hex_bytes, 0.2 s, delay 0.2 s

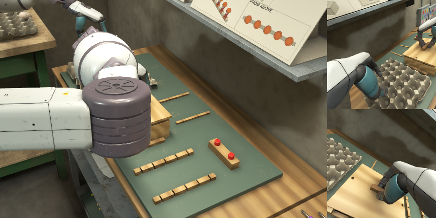R -90 672 1001, 2 100 1, 89 -3 46, 12, tips 21 40 154, 30 72 156, 6 74 155. L -253 627 1297, 9 98 -20, -99 7 -12, 24, tips 21 -27 153, 22 -89 155, 8 -55 92. Base. Camera 801, 1 58 81, 100 -2 0

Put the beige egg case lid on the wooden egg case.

7FD7F5820800800800FFF800800800800800800800800800800800800800800800CBC800800800800800800800800800800800800
